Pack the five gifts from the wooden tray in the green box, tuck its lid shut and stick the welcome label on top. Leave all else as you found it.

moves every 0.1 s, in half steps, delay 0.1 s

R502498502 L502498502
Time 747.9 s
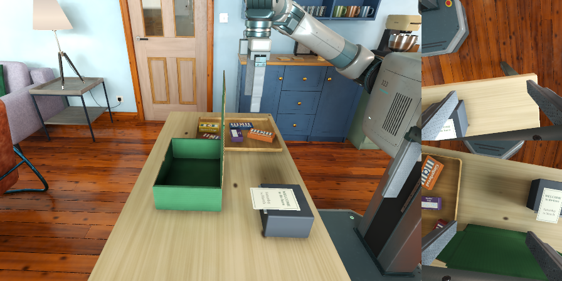C530 R528561411500600500498500400128e566507486 L583578315500600500498500400128e644539264

R506500513 L496496504
R509500529 L487496512
R519504560 L474494519e473474509
R527506593 L461492527e459464515
R534508619 L450488534e448462518
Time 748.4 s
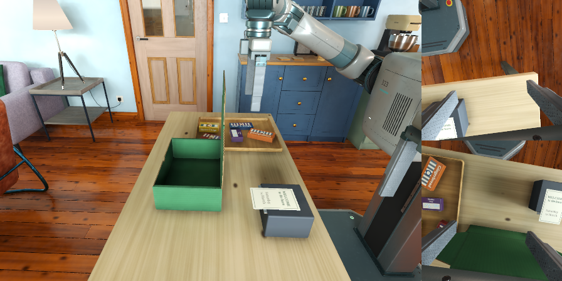C530 R529562414500600500498500400128e566507490 L581578316500600500498500400128e642536264

R540510632 L438488540e440454523
R542510636 L431486544
R542512638 L427488547
R540512638e538514630 L423486547
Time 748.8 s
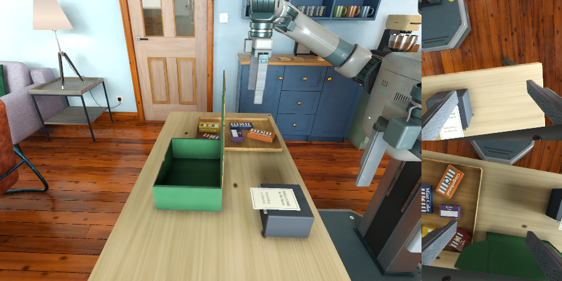C530 R535563434499600500498500400128e569508512 L571576321501600500498500400128e633529268

R540512638e543516628 L423486549
R542512638e551516623 L421486548
R542510638 L423486549
R543512640 L421486548
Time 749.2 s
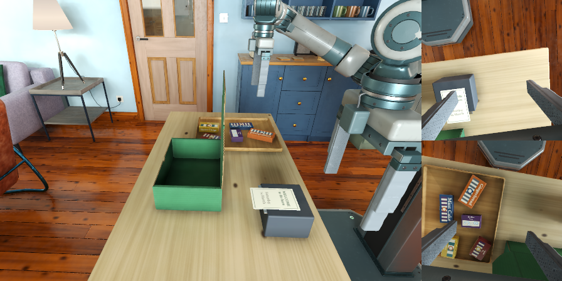C530 R542566459499600499498499400128e579511539 L557574330501600500498500400128e619518277

R541512640 L423486549
R541512640 L423486547
R542512638 L425486547e434466556
R542512636 L431486544
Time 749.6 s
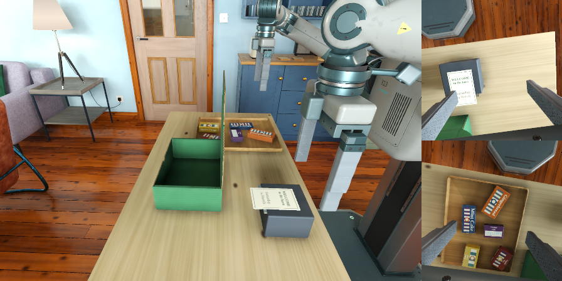C530 R548568479499600499498499400128e587515553 L546573337501600500498500400128e610514283

R542512632e583538593 L438488540
R536510617e576534578 L449490532
R529506591 L461492525
R519502558 L474496517
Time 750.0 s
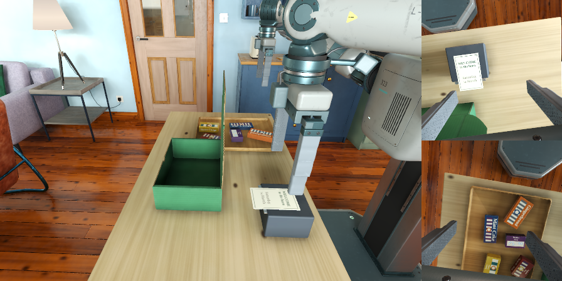C530 R555570502500600499498499400128e604523572 L534571344501600500498500400128e600509293

hold
R505500509
L500498498
hold
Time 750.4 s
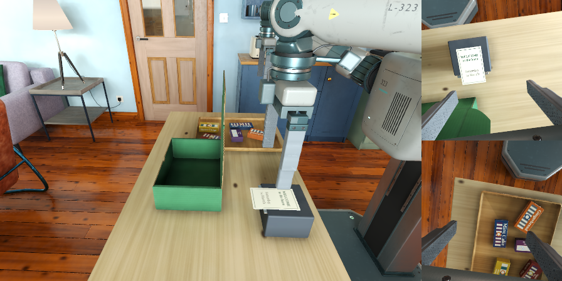C530 R557571508500600499498499400128e606524574 L531570346500600500498500400128e599508294

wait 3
R502496500 L504498500
L504496500
hold
hold
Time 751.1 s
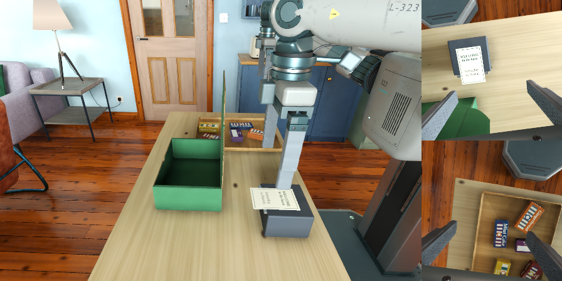C530 R557571508500600500498500400128e606524574 L531570346500600500498500400128e599508294

hold
hold
B499498501
B498494504
B496489508
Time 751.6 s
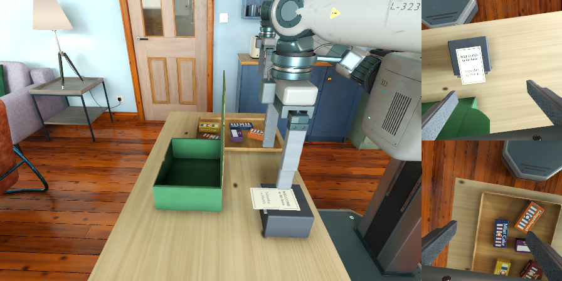C530 R557570508500600500498500400128e606524574 L531570346500600500498500400128e599508294

B494482512
B492476515
B490470520
B489465523
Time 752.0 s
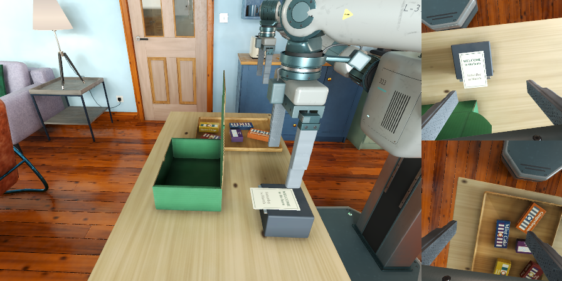C530 R557570511500600500502500400128e603524580 L537570348500600500502500400128e609508300

B487459527
B486454530
B484450534
B483446536
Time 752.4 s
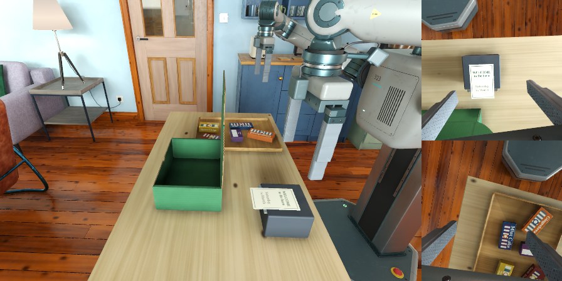C530 R556570517500600500509500400128e598524588 L548570353500600500509500400128e621508309

B482441539
B481437541
B480434544
B479432545
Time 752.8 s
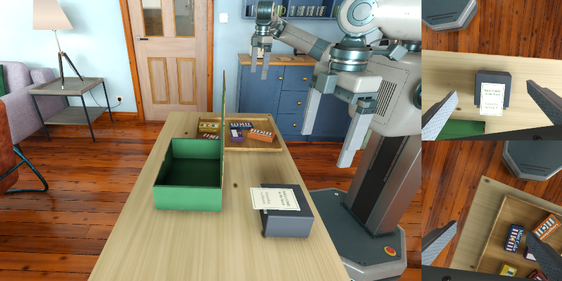C530 R554570528500600500521500402128e585524606 L566570365500600500521500402128e647508333

B479430547
L502498502 B478428548
B478426549
B478425549
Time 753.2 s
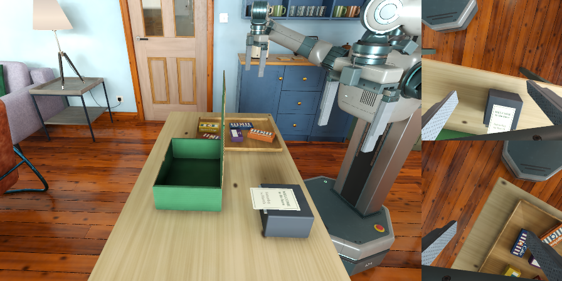C530 R551570538500600500532500405128e574524618 L583570377500600500533500405128e664508352

B478425549
B478426549
B478427549
B478428548
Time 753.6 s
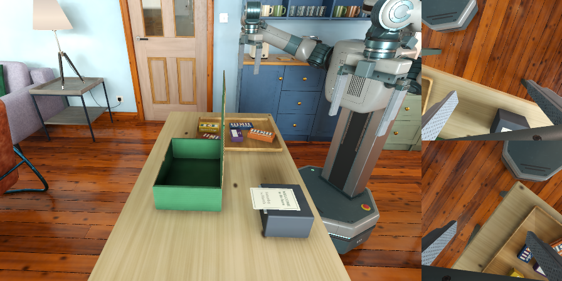C530 R545571551500600500545500411128e558524632 L599570396500600500546500411128e683508382

B479430546
B479432545
B480435543
B481438541
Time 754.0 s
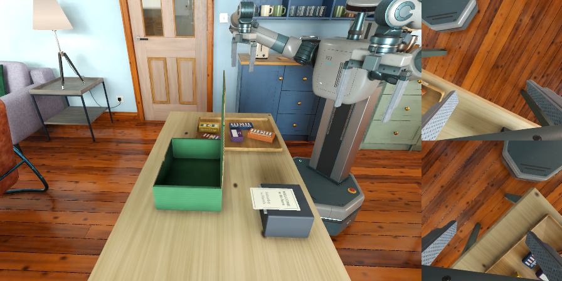C530 R539570561500600500557500418128e540524643 L613570415500600500557500418128e698508412

B483442538
B483446536
B484451533
B486455530
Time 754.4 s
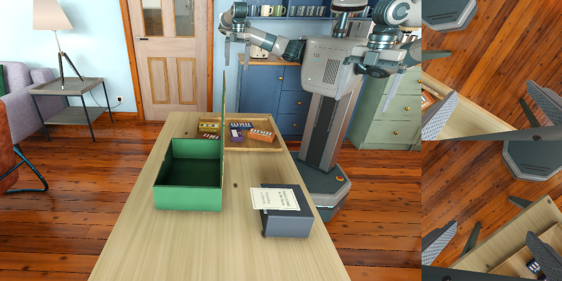C530 R531571569500600500567500426128e521524652 L623570434500600500567500426128e709508445

B488460527
B489466523
B490472519
B492477515
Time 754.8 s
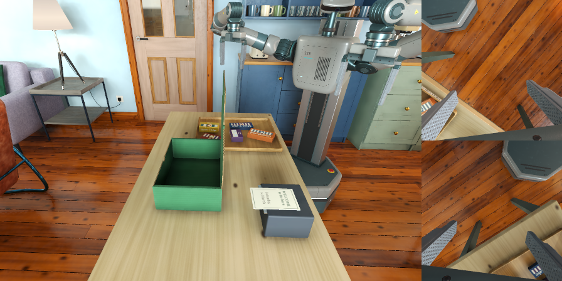C530 R526571574500600500572500431128e511524655 L628570445500600500572500431128e712508461

B494483512
B496489507
hold
R504498500
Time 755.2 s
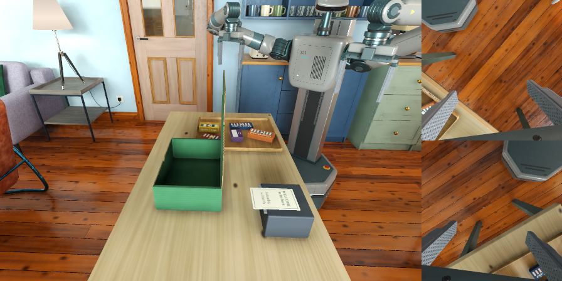C530 R525571576500600500574500433128e507524656 L630570450500600500574500433128e713508467

hold
hold
hold
hold
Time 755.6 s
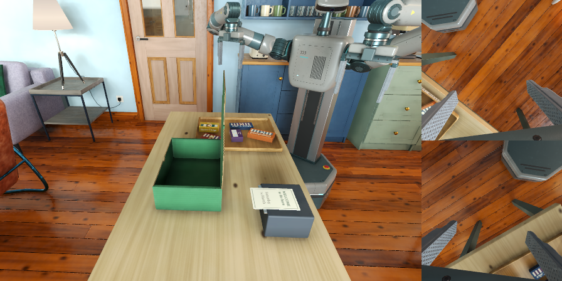C530 R525571576500600500574500433128e507524656 L630570450500600500574500433128e713508467

hold
hold
hold
B500498501
B500495503
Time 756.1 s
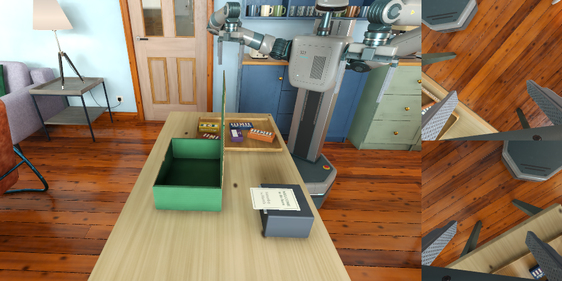C530 R525571576500600500574500433128e507524656 L630570450500600500574500433128e713508467

B501491505
B501487508
B502482510
B502478513
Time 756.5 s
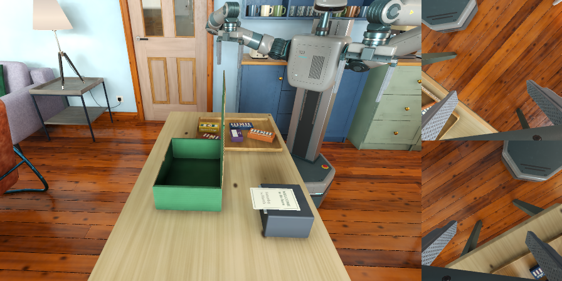C530 R523570576500600500575500434128e504524656 L630570451500600500575500434128e713508470

B502474515
B502470518
B503466519
B503463522
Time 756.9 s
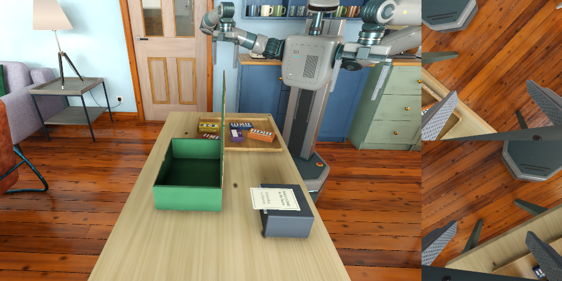C530 R517570576500600500578500437128e494524656 L628570456500600500578500437128e711508478

B503460524
B504456526
B505452527
B505449530
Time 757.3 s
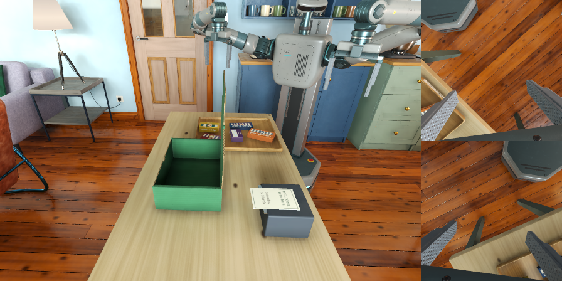C530 R505570576500600500582500443128e474524653 L626570465500600500582500443128e705508495

B505446532
B505442534
B506439535
B506437537
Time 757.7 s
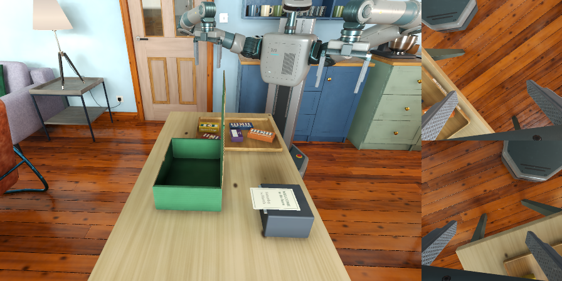C530 R492570575500600500587500450128e458524650 L622570474500600500587500450128e699508509

B507435538
B507433540
B508430541
B507428542
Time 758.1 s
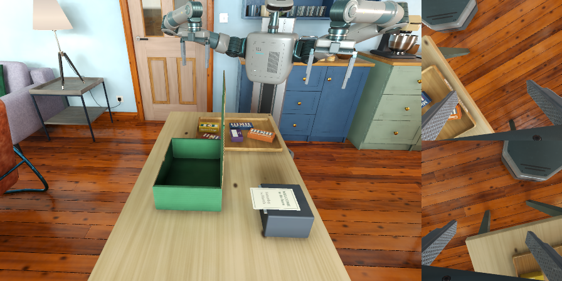C530 R476570572500600500592500460128e433524643 L615570486500600500592500460128e689508528

B508427543
B508425544
B508424545
B508422545
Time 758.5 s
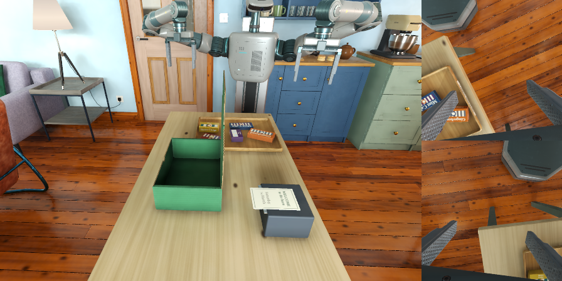C530 R458570567500600500596500471128e407524631 L607570498500600500596500471128e675508549

B509422546
B509421546
B509420547
B508420547
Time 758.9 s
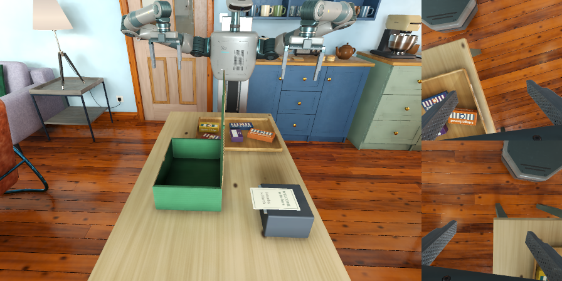C530 R439571558500600500599500484128e380524616 L596570510500600500599500484128e656508570

B509420547
B509420546
B509420547
B508421547
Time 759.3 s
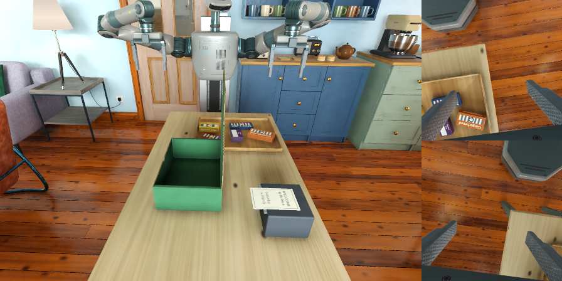C530 R419570545500600500600500499128e350524591 L581570522500600500600500499128e629508592

B508422546
B508423545
B508424544
B508425544
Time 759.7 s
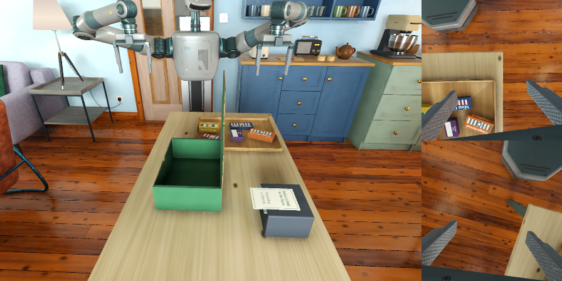C530 R406570534500600500599500511128e334524574 L569570529500600500599500511128e612508603

B508427543
B508429542
B507431540
B507433539
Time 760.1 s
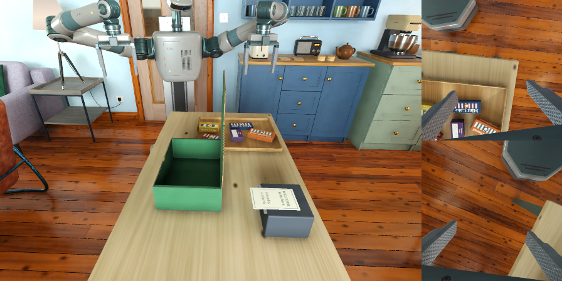C530 R392571520500600500597500523128e316524551 L556570535500600500597500523128e589508614

B507436538
B506438537
B506441535
B505443533
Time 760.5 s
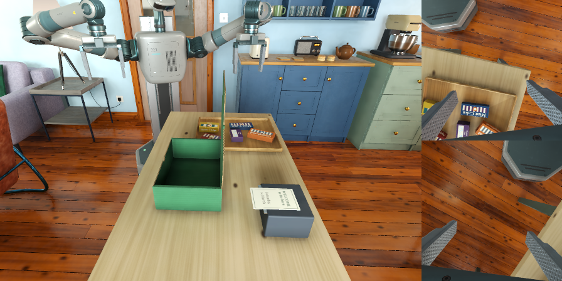C530 R383571506500600500594500534128e303524529 L543570539500600500594500534128e568508621

B505446531
B504450529
B505453527
B504457525
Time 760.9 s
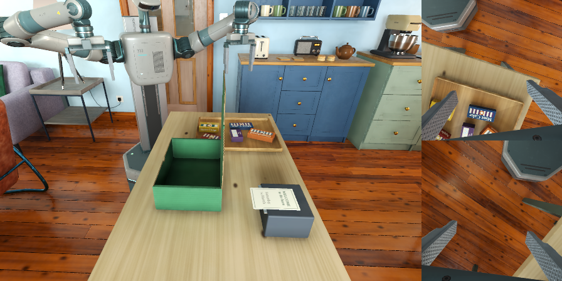C530 R375571494500600500591500542128e294524509 L532570542500600500591500542128e549508625

B504460524
B503464522
B503467519
B502472516
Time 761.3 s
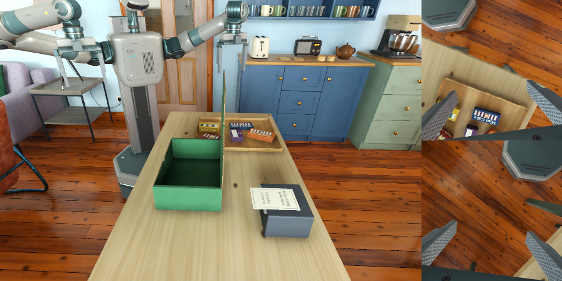C530 R371571484500600500588500548128e289524494 L524570543500600500588500548128e535508627

B502476514
B501480512
B501483510
B501487508
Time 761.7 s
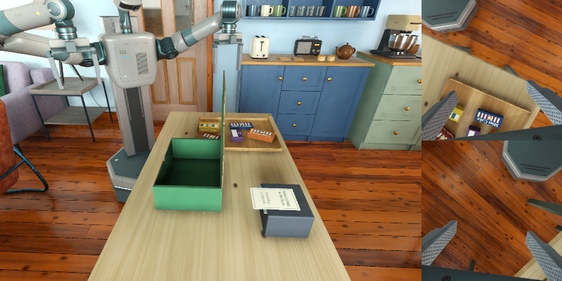C530 R368571478500600500586500552128e286524484 L519570543500600500585500552128e526508628

B501491505
hold
hold
hold
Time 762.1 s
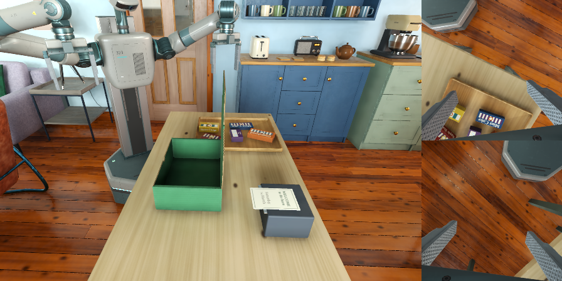C530 R367571476500600500585500553128e285524481 L517570543500600500585500553128e523508628

hold
hold
hold
hold
B502497502
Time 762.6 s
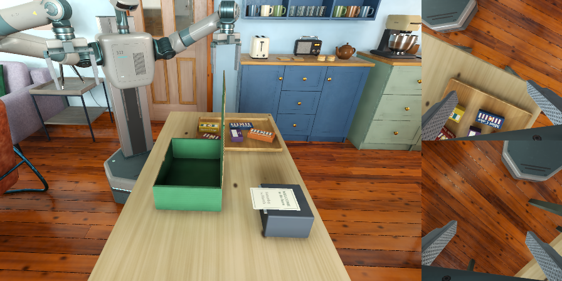C530 R367571476500600500585500553128e285524481 L517570543500600500585500553128e523508628

B504492505
B506487509
B509482512
B512478515
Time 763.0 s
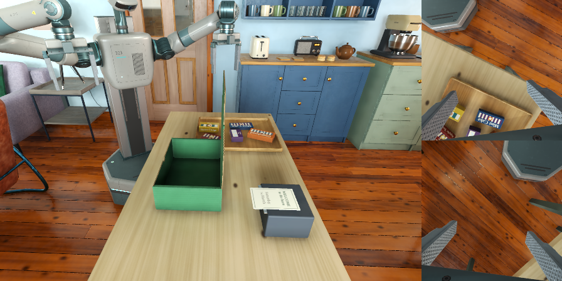C530 R368570473500600500584500555128e285524477 L516570543500600500584500555128e521508628

B514473518
B516469521
B519464524
B521460527
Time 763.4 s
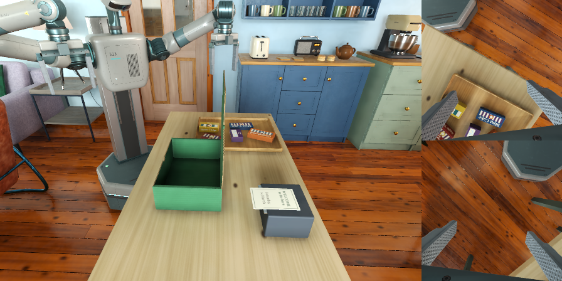C530 R370570460500600500580500560128e287524458 L514570539500600500580500560128e513508624

B523456530
B526452533
B528449535
B529446537
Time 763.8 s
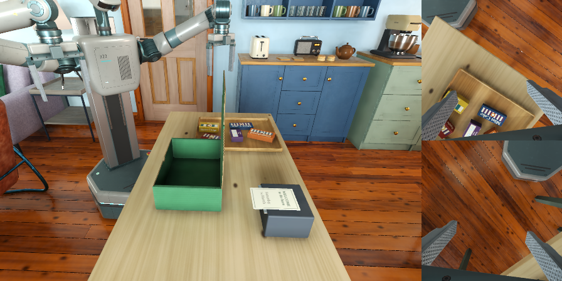C530 R373570444500600500575500566128e291524439 L510570534500600500575500566128e504508620

B531443538
B533440541
B534438542
B535436544
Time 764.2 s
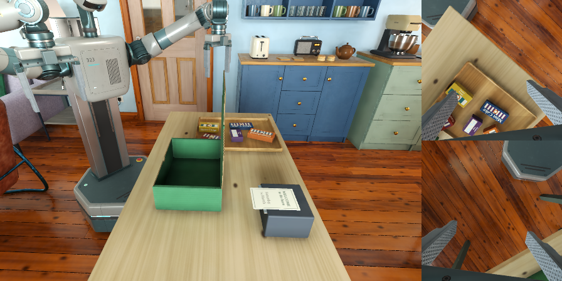C530 R381570422500600500567500574128e299524408 L506570527500600500567500574128e491508611

B536434545
B537433546
B538432546
B538432547
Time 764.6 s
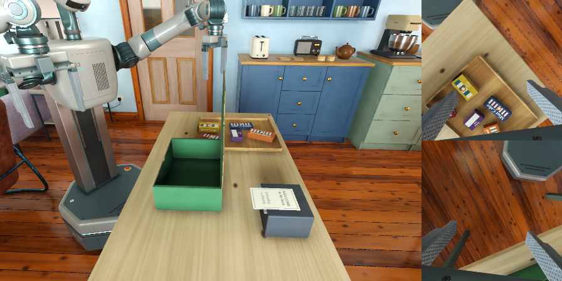C530 R392571398500600500557500582128e312524374 L503570518500600500557500582128e477508600

B538431548
B538431548
B538431547
B538432546
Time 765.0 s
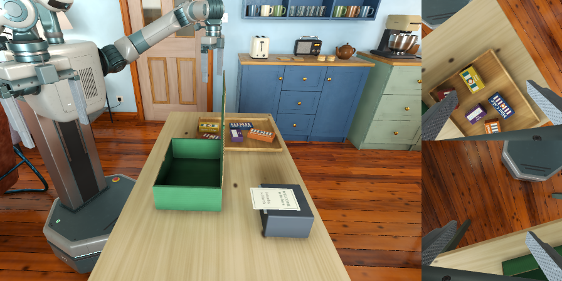C530 R409571371500600500544500590128e337524332 L500570507500600500544500590128e461508583

B537433545
B536435545
B535437544
B534438543
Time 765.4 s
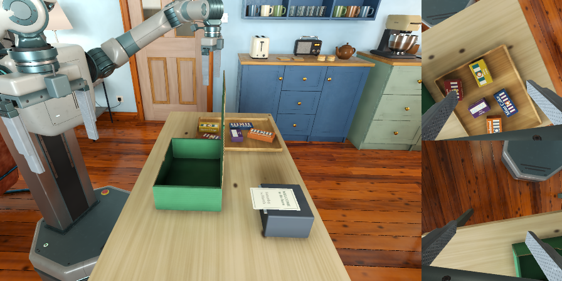C530 R427571351500600500532500595128e360524303 L500570498500600500532500595128e451508568

B533440541
B531443539
B529446536
B527449534
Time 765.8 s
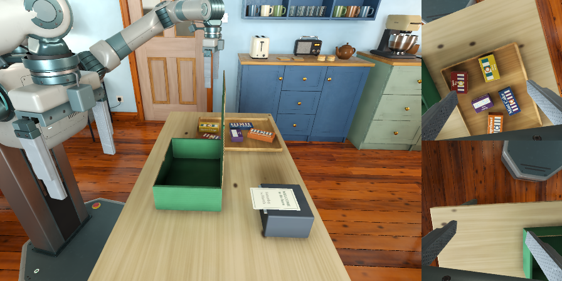C530 R442571337500600500522500597128e378524285 L500570491500600500522500598128e445508557

B525453532
B523457530
B521461527
B519464524
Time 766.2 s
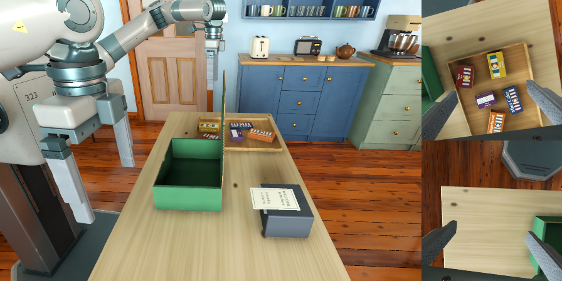C530 R457571326500600500513500599128e398524268 L501570484500600500513500599128e440508545

B517469521
B514473518
B511478515
B508483512
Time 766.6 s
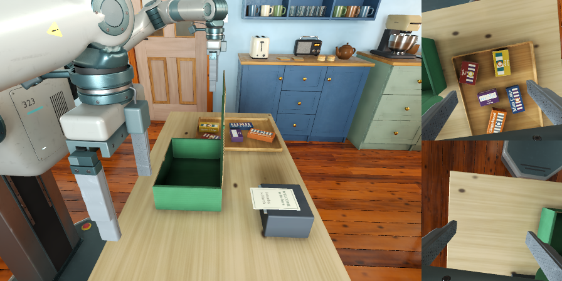C530 R467571320500600500508500600128e413524258 L502570480500600500507500600128e437508536

B506488509
B504493505
hold
hold
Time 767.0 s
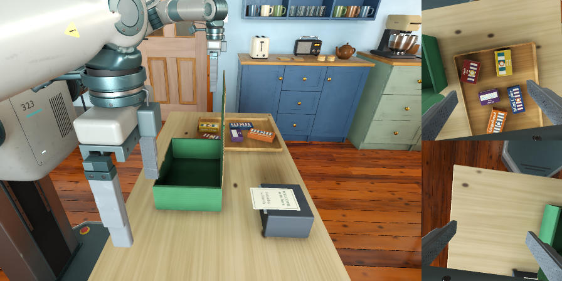C530 R471571318500600500505500600128e419524254 L502570479500600500505500600128e436508533

hold
hold
hold
L514506498500504500496
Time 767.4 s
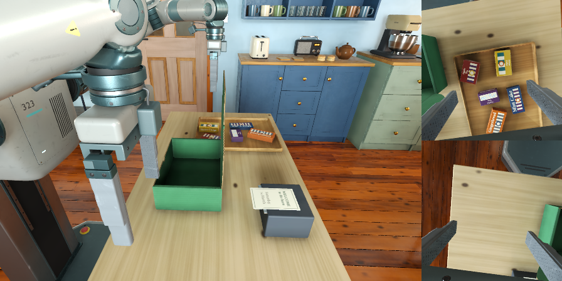C530 R471570318500600500505500600128e420524254 L502570479500600500505500600128e436508533

L530516496500506500487
L560532493500512500500
L583546490500518500490
L603558488500522500500e576530441
